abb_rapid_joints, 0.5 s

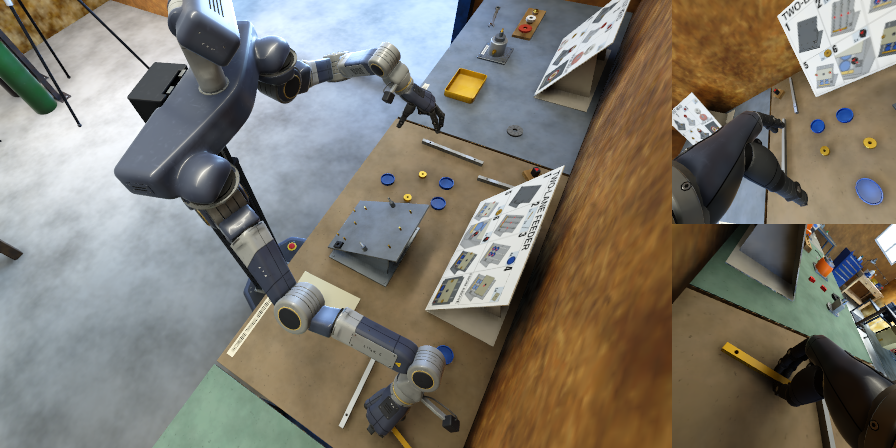R joints 34 61 -37 33 -3 -102 110, 519 -532 15, 0 0 -100, -63 -78 0, 10, tips 15 34 125, 24 58 126, 6 60 125, -10 40 67, -22 39 59. L joints 65 67 -65 113 53 -90 33, 482 270 201, 0 0 -100, -100 0 0, 96, tips 15 12 123, 23 -106 124, 6 -106 125, -10 -40 66, -21 -39 60. Torso joints 619. Base. Camera 504 -594 1008, -20 50 -84, 97 23 -10
T_ROB_R: MoveAbsJ [34.4,60.6,-36.6,32.6,-3.0,-101.8,110.3], vmax, fine, tool0;
T_ROB_R: g_MoveTo 10.5;
T_ROB_R: Set_thumb [15.3,33.6,124.6];
T_ROB_R: Set_index [23.8,58.3,126.1];
T_ROB_R: Set_middle [6.0,59.8,125.0];
T_ROB_R: Set_ring [-9.9,40.0,66.6];
T_ROB_R: Set_little [-21.5,38.8,59.3];
T_ROB_L: MoveAbsJ [64.6,66.6,-65.3,113.2,53.2,-90.2,33.1], vmax, fine, tool0;
T_ROB_L: g_MoveTo 96.0;
T_ROB_L: Set_thumb [15.1,12.3,123.0];
T_ROB_L: Set_index [23.2,-105.6,124.3];
T_ROB_L: Set_middle [6.0,-106.2,125.3];
T_ROB_L: Set_ring [-10.1,-40.3,66.4];
T_ROB_L: Set_little [-21.1,-39.4,59.6];
Set_torso [619.2];
Set_base [0.0,0.0,0.0];

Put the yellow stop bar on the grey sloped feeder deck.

T_ROB_R: MoveAbsJ [34.2,60.9,-36.6,32.0,-2.9,-101.5,110.2], vmax, fine, tool0;
T_ROB_R: g_MoveTo 0.0;
T_ROB_R: Set_thumb [16.0,49.0,120.0];
T_ROB_R: Set_index [21.9,49.2,123.3];
T_ROB_R: Set_middle [6.0,53.6,123.5];
T_ROB_R: Set_ring [-9.9,40.0,63.6];
T_ROB_R: Set_little [-20.5,39.8,57.3];
T_ROB_L: Set_thumb [15.0,12.0,123.1];
T_ROB_L: Set_index [22.6,-105.7,124.2];
T_ROB_L: Set_middle [5.5,-106.2,125.3];
T_ROB_L: Set_ring [-10.2,-40.3,66.6];
T_ROB_L: Set_little [-20.8,-39.3,59.5];
Set_base [-0.2,0.0,0.0];
